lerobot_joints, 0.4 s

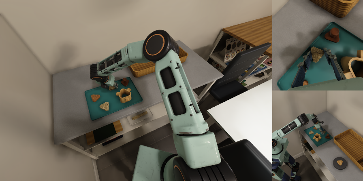R joints -23 64 47 89 -87 56 -75, 476 455 32, 43 3 -90, 7 -100 0, 50. Torso joints 427. Camera -8 153 695, 58 15 -80, 24 -97 0
{"j1.pos": -23.4, "j2.pos": 64.1, "j3.pos": 47.3, "j4.pos": 88.6, "j5.pos": -87.3, "j6.pos": 55.8, "j7.pos": -75.4, "grip.pos": 36, "t1.pos": 427.4}

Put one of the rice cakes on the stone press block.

{"j1.pos": -18.9, "j2.pos": 58.9, "j3.pos": 50.5, "j4.pos": 92.2, "j5.pos": -84.1, "j6.pos": 57.2, "j7.pos": -78.3, "grip.pos": 36, "t1.pos": 427.5}
